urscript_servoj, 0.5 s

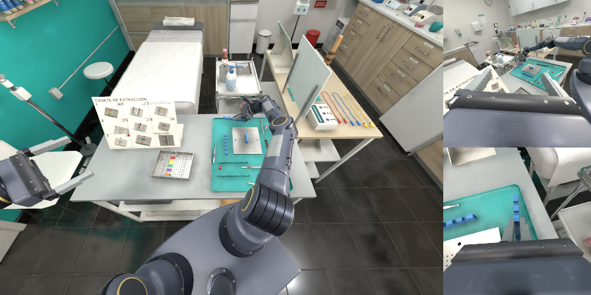R joints 53 79 42 26 -7 69 82, 624 -504 50, 50 55 -67, 74 -67 0, 11. L joints 11 8 -13 110 63 85 40, 413 173 436, 25 -96 -16, -94 -20 -27, 110. Torso joints 584. Base. Head -32 55. Camera 35 -39 787, 49 -30 -82, -52 -85 0
servoj([0.9210, 1.3762, 0.7276, 0.4521, -0.1284, 1.2047, 1.4328]) # right
rq_move(229) # right
servoj([0.2000, 0.1349, -0.2301, 1.9152, 1.0967, 1.4770, 0.7028]) # left
rq_move(0) # left
set_torso([0.584])
set_base([0.000, 0.000, 0.0000])
set_head([-0.5512, 0.9626])

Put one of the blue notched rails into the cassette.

servoj([1.0756, 1.0435, 0.7528, 1.2347, -0.1085, 0.6064, 1.7216]) # right
rq_move(254) # right
servoj([0.1861, 0.1357, -0.2451, 1.9142, 1.0981, 1.4787, 0.7029]) # left
set_base([0.000, 0.000, 0.0004])
